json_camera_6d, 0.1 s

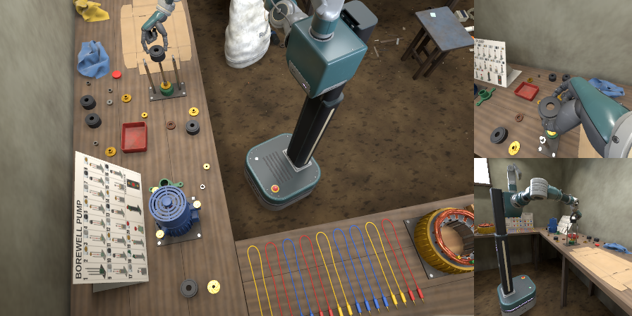R -317 -428 1271, 11 88 47, -98 18 -11, 35, tips 15 14 124, 15 81 125, 6 45 62, -10 43 56, -22 41 51. Base. Camera 2036, 3 -43 -90
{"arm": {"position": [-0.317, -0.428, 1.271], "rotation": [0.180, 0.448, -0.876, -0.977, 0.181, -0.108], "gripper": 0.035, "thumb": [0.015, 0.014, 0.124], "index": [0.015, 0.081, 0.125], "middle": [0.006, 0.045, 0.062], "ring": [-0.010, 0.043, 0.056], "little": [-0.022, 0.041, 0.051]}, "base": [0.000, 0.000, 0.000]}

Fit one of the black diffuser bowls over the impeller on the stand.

{"arm": {"position": [-0.317, -0.421, 1.279], "rotation": [0.181, 0.447, -0.876, -0.977, 0.181, -0.109], "gripper": 0.020, "thumb": [0.018, 0.035, 0.121], "index": [0.017, 0.060, 0.122], "middle": [0.006, 0.045, 0.062], "ring": [-0.010, 0.043, 0.056], "little": [-0.021, 0.041, 0.051]}, "base": [0.000, 0.000, 0.000]}
